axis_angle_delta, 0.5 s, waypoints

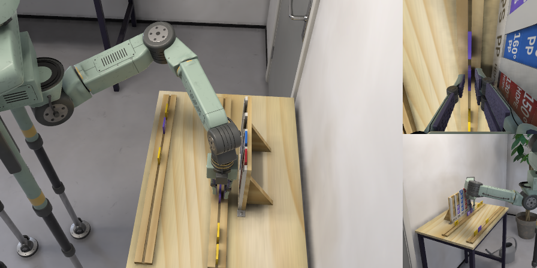R 636 -319 52, 0 0 -100, 92 -38 0, 20. Base. Camera 368 -939 1156, 20 59 -78, 95 -32 0

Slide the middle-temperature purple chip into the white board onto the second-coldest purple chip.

position: 0.0 0.0 0.0; rotation: 0.31 -0.34 -0.89 0.6; gripper: 0.0
base: 0.0 0.0 0.0
